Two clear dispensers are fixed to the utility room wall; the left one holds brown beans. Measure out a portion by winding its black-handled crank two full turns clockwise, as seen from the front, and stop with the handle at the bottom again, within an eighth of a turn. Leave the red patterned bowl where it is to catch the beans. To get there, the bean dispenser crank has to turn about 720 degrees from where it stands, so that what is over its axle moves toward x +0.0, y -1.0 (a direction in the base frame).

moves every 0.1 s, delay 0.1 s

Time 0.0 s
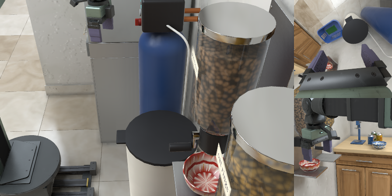C540 R461650514505600492529507596094e436602529

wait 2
R500500499500498500500
R501500496501495500500
R503500494501492499500
R504500492501489499500
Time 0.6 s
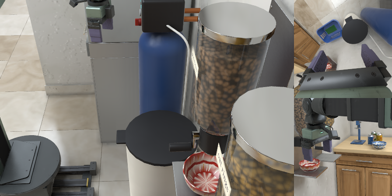C540 R461650513505600493524506597094e436602527

R504500490501487499500
R504500487501484498500
R505500484501481498500
R506500482501478497500
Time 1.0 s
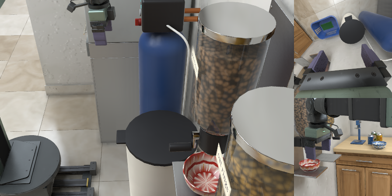C540 R463650509508600495505504600094e436602522

R506499480501475496500
R506499478500473496500
R506499475499472495500
R506498473498470494500
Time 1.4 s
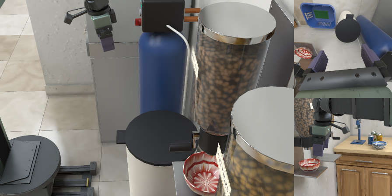C540 R465650500514599501468504595094e437602512

R506498471497468492500
R505497469496467492500
R504497467495466491500
R504496465494465490500
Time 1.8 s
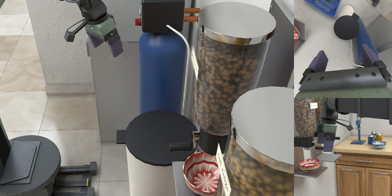C540 R468649487523597506428513568094e436602499

R502496463492465489500
R501495462490465488500
R500495461488466488500
R499495460486467488500
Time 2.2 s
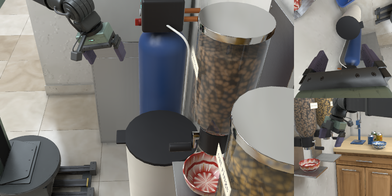C540 R469647471535593511407532519094e434602483

R497494460485467488500
R496493460484468488500
R494493460483470488500
R493493461482471488500
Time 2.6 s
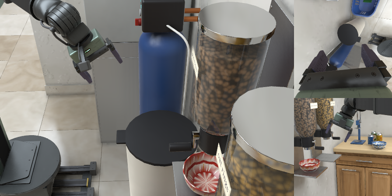C540 R468645453546588511419547465094e429602466

R492494462482473489500
R491494463482475489500
R491494464481477490500
R490494466481479491500
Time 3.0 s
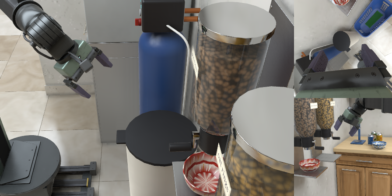C540 R464641434558581509456541420094e420602448

R490493469482481492500
R490494472483484493500
R490494474485486494500
R491495478486487495500
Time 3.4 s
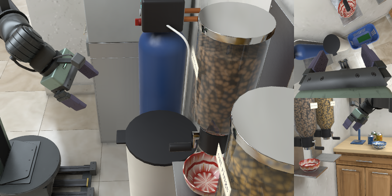C540 R460639421565576506482523405094e415602440

R492496481488489496500
R494496485490492497500
R494497488492494498500
R496498492494496498500
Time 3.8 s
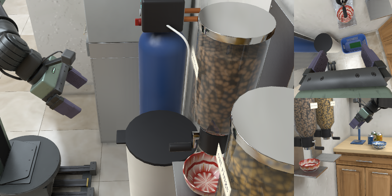C540 R457637413569572504500506400094e411602433

R498499495
R500500498499499499500
R500500500
hold
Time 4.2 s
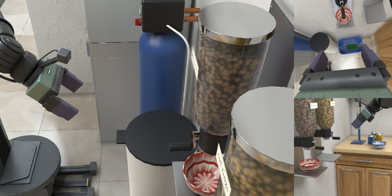C540 R456636410571571503504500400094e409602431

hold
hold
R500503500
R500508500e501507500
R500514500e501513500
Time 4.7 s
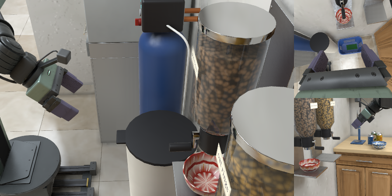C540 R456637410571571503504500400094e409602431

R500519500e501518500
R500524500e501521500
R500528500e503522500
R500529500e503522500
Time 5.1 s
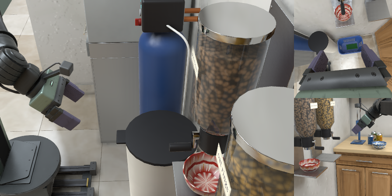C540 R456646410570571503504500400094e409610431

R500526500e501521500
R500526500e501521500
R500526500e501521500
R500525500e501521500
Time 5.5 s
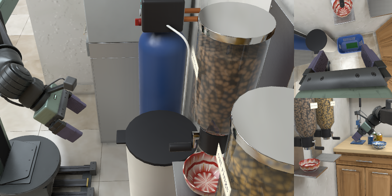C540 R456658410569572503504500400094e410623431

R500526500e501521500
R500526500e501521500
R500525500e501521500
R500526500e501521500
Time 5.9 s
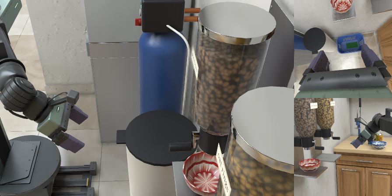C540 R456667410569572503504500400094e410630431

R500526500e501521500
R500526500e501521500
R500525500e500521500
R500521500e499521500
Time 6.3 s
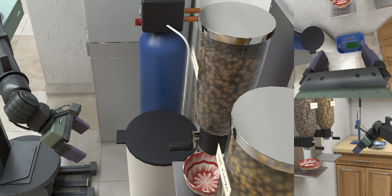C540 R456677410569572503504500400094e410640431

R500515500e498518500
R500508500e499509500
hold
hold
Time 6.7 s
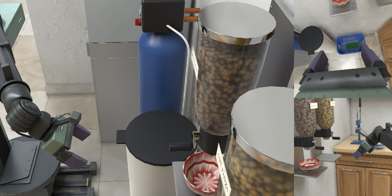C540 R456682410571571503504500400094e409648431

B501500500
B509500500
B523500500
B538500500
B549500500
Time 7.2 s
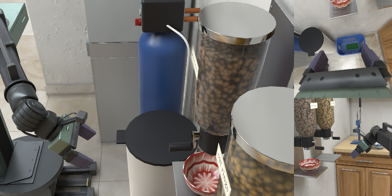C540 R462682411571571503504500400094e414647431

B553500500
B551500499
B543500499
B531500500
